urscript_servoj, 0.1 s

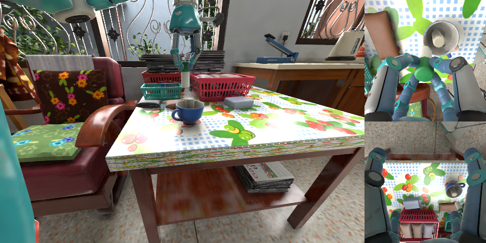R joints 134 34 -78 82 124 -97 -11, 419 5 328, 0 0 -100, 0 100 0, 126, tips 0 -73 123, 72 0 123, 0 72 123, -72 0 123. L joints 84 73 -51 110 98 -102 147, 470 289 170, 1 0 -100, -2 -100 0, 21, tips 0 17 123, 19 0 123, 0 -18 123, -16 0 122. Torso joints 185. Camera 154 56 181, 71 55 -45, 61 -79 0
servoj([2.3463, 0.5988, -1.3543, 1.4299, 2.1640, -1.7013, -0.1842]) # right
rq_move(0) # right
set_thumb([0.000, -0.073, 0.123]) # right
set_index([0.072, 0.000, 0.123]) # right
set_middle([0.000, 0.072, 0.123]) # right
set_ring([-0.072, 0.000, 0.123]) # right
servoj([1.4621, 1.2672, -0.8884, 1.9267, 1.7054, -1.7767, 2.5649]) # left
rq_move(212) # left
set_thumb([0.000, 0.017, 0.123]) # left
set_index([0.019, 0.000, 0.123]) # left
set_middle([0.000, -0.018, 0.123]) # left
set_ring([-0.016, 0.000, 0.122]) # left
set_torso([0.185])

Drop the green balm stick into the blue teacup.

servoj([1.4672, 1.2311, -0.8894, 2.0299, 1.7241, -1.7678, 2.7034]) # left
rq_move(242) # left
set_thumb([0.000, 0.008, 0.119]) # left
set_index([0.005, 0.000, 0.116]) # left
set_middle([0.001, -0.004, 0.117]) # left
set_ring([-0.005, 0.000, 0.117]) # left
